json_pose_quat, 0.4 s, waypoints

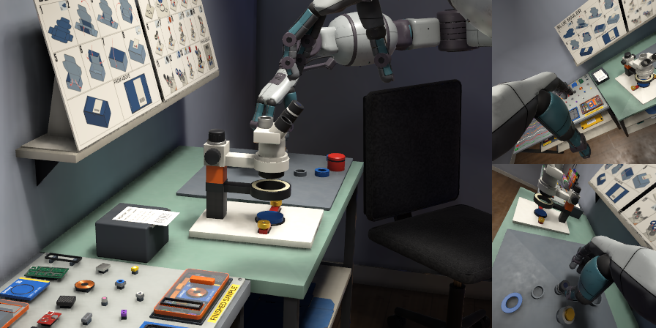R 801 -287 109, 0 1 -100, 54 84 1, 45, tips 22 26 153, 34 91 155, 9 90 154. L 567 444 426, 0 0 -100, -100 0 0, 119, tips 22 14 152, 30 -130 154, 6 -130 154. Base. Camera 435 1716 662, 21 -93 -30, -98 -22 1
{"right": {"position": [0.801, -0.287, 0.109], "rotation": [0.002, -0.282, -0.959, -0.005], "gripper": 0.045, "thumb": [0.022, 0.026, 0.153], "index": [0.034, 0.091, 0.155], "middle": [0.009, 0.090, 0.154]}, "left": {"position": [0.567, 0.444, 0.426], "rotation": [0.000, -0.707, 0.708, -0.001], "gripper": 0.119, "thumb": [0.022, 0.014, 0.152], "index": [0.030, -0.130, 0.154], "middle": [0.006, -0.130, 0.154]}, "base": [0.000, 0.000, 0.000]}

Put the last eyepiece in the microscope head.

{"right": {"position": [0.801, -0.292, 0.055], "rotation": [0.000, -0.280, -0.960, 0.000], "thumb": [0.022, 0.025, 0.153]}, "left": {"position": [0.567, 0.445, 0.426]}}
